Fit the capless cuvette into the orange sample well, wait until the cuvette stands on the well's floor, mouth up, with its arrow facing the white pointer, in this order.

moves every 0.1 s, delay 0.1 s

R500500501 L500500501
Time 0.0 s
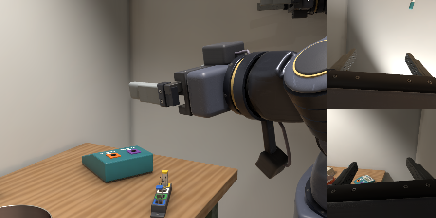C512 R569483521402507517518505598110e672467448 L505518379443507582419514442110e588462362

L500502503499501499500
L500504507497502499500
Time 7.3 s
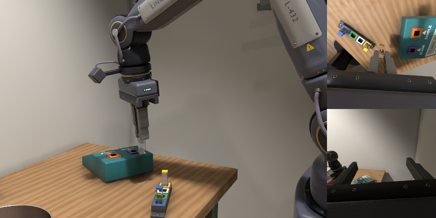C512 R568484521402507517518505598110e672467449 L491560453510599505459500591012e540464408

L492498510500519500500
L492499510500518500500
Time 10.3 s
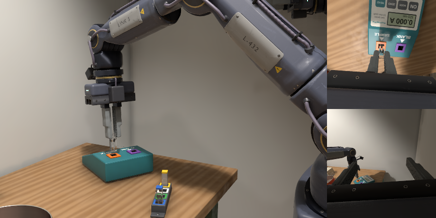C512 R568484521402507517518505598110e672467448 L473565470506599491583500555012e522482424

hold
hold
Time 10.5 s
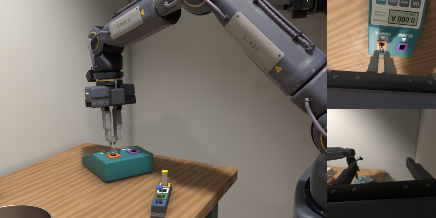C512 R568484521402507517518505598110e672467449 L473566469506599491584500555012e522481423

hold
L501500500
L501502500
L501503500
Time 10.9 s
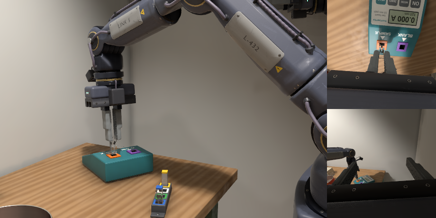C512 R568484521402507517518505598110e672467448 L473566469506599491584500554012e522481423

L501504499
L501505499
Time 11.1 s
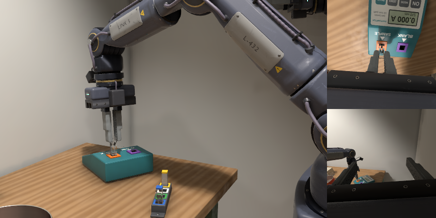C512 R568484521402507517518505598110e672467448 L473567469506599491584500554012e522481423

L501505499
L501505499
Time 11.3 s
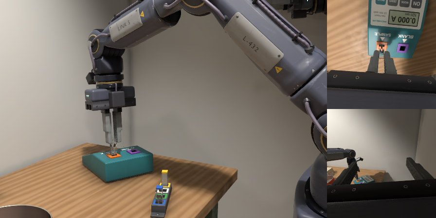C512 R568484521402507517518505598110e672467448 L473568469505599491584500554012e522482423

L501505500
L501505500
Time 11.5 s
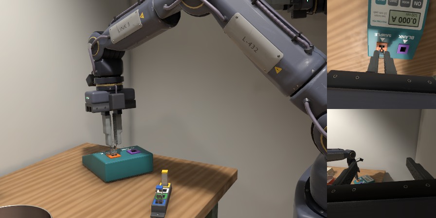C512 R568484521402507517518505598110e672467448 L473569469505599491584500554012e521482423

L501505500
L501505499
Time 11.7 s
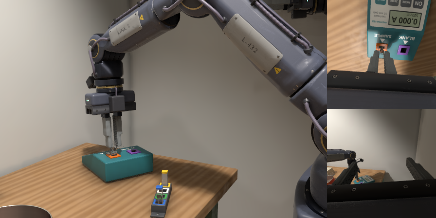C512 R568484521402507517518505598110e672467448 L473570469506599491584500554012e521482423

L501504499
L501504500
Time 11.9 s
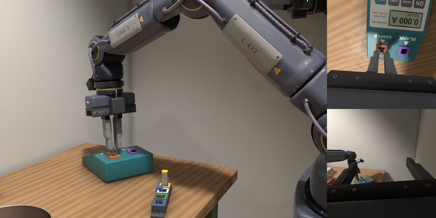C512 R568484521402507517518505598110e672467448 L473572469505599491584500554012e521483424

L501505500
L501505500
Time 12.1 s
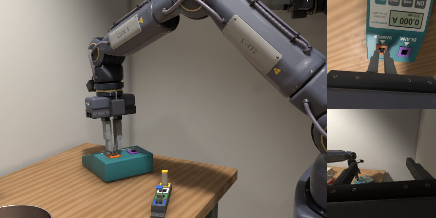C512 R568484521402507517518505598110e672467448 L473573469506599491584500554012e521483424

L501505499
L501503499
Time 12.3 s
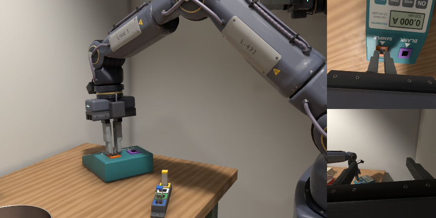C512 R568484521402507517518505598110e672467448 L473574469506599491584500554012e520484424

hold
L501500500
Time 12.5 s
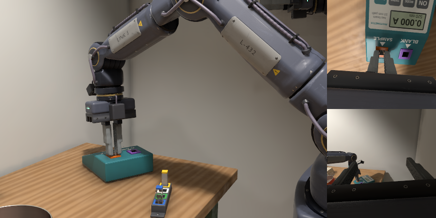C512 R568484521402507517518505598110e672467448 L473575469506599491584500554012e520484424

hold
hold
L501500500500500500519
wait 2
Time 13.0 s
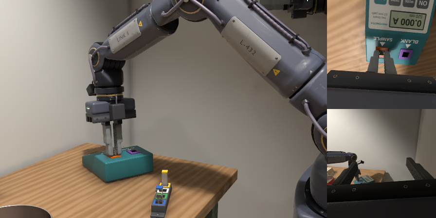C512 R568484521402507517518505598110e672467448 L473575469506599491584500554012e520484424

hold
hold
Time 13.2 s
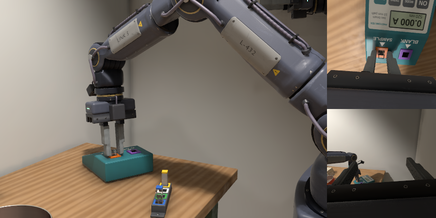C512 R568484521402507517518505598110e672467449 L473575469506599491584500554030e520484424

hold
L501494499
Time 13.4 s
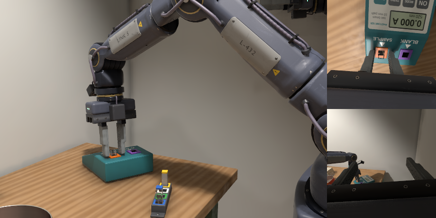C512 R568484521402507517518505598110e672467449 L473575469506599491584500554031e520484424

L501485499
L502473497500500500540
